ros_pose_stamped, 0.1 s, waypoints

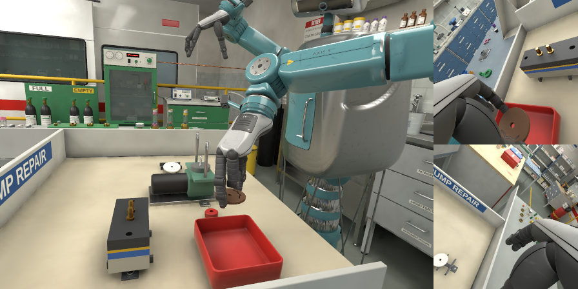R 464 -33 368, 0 0 -100, 100 0 0, 96, tips 15 -12 123, 21 106 124, 4 106 125. L 449 435 101, 0 -1 -100, -54 -84 1, 32, tips 15 -15 124, 15 -79 126, 6 -45 63. Base. Camera 535 834 284, -13 -96 -24, -99 12 6
right_pose: {position: {x: 0.4645, y: -0.0327, z: 0.3684}, orientation: {x: -0.707, y: -0.707, z: 0.000, w: 0.001}}
right_gripper: {position: 0.0960}
right_thumb: {thumb_x: 0.0150, thumb_y: -0.0120, thumb_z: 0.1231}
right_index: {index_x: 0.0212, index_y: 0.1056, index_z: 0.1243}
right_middle: {middle_x: 0.0040, middle_y: 0.1063, middle_z: 0.1253}
left_pose: {position: {x: 0.4489, y: 0.4348, z: 0.1011}, orientation: {x: 0.959, y: -0.283, z: -0.001, w: 0.003}}
left_gripper: {position: 0.0319}
left_thumb: {thumb_x: 0.0154, thumb_y: -0.0148, thumb_z: 0.1242}
left_index: {index_x: 0.0153, index_y: -0.0788, index_z: 0.1255}
left_middle: {middle_x: 0.0062, middle_y: -0.0446, middle_z: 0.0626}
base: {forward: 0.0000, left: 0.0000, turn_left: 0.000}

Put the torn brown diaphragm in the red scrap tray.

right_pose: {position: {x: 0.4643, y: -0.0328, z: 0.3686}, orientation: {x: -0.707, y: -0.707, z: 0.000, w: 0.000}}
left_pose: {position: {x: 0.4433, y: 0.4675, z: 0.0668}, orientation: {x: 0.975, y: -0.221, z: 0.000, w: 0.000}}
left_gripper: {position: 0.0167}
left_thumb: {thumb_x: 0.0160, thumb_y: -0.0227, thumb_z: 0.1235}
left_index: {index_x: 0.0160, index_y: -0.0702, index_z: 0.1247}
left_middle: {middle_x: 0.0062, middle_y: -0.0437, middle_z: 0.0638}
base: {forward: -0.0001, left: -0.0001, turn_left: 0.000}
